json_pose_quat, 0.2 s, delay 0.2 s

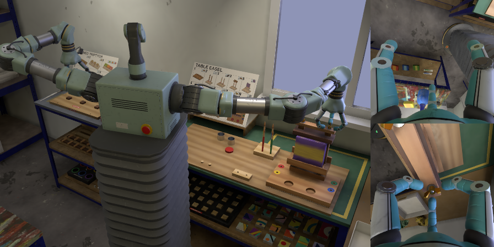R 327 -735 313, 0 0 -100, 41 -91 0, 40, tips 0 -28 133, 25 14 133, -24 14 132. L 243 459 441, 0 0 -100, 48 -88 0, 142, tips 0 82 147, 71 -41 147, -71 -41 147. Base. Camera -1136 -600 1131, 81 29 -50, 32 -95 -3
{"right": {"position": [0.327, -0.735, 0.313], "rotation": [0.001, 0.978, 0.211, 0.000], "gripper": 0.040, "thumb": [0.000, -0.028, 0.133], "index": [0.025, 0.014, 0.133], "middle": [-0.024, 0.014, 0.132]}, "left": {"position": [0.243, 0.459, 0.441], "rotation": [0.001, 0.969, 0.246, -0.001], "gripper": 0.142, "thumb": [0.000, 0.082, 0.147], "index": [0.071, -0.041, 0.147], "middle": [-0.071, -0.041, 0.147]}, "base": [0.000, 0.000, 0.000]}

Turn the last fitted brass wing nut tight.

{"right": {"position": [0.327, -0.734, 0.323], "index": [0.024, 0.014, 0.133]}, "left": {"rotation": [0.002, 0.969, 0.246, -0.001]}}
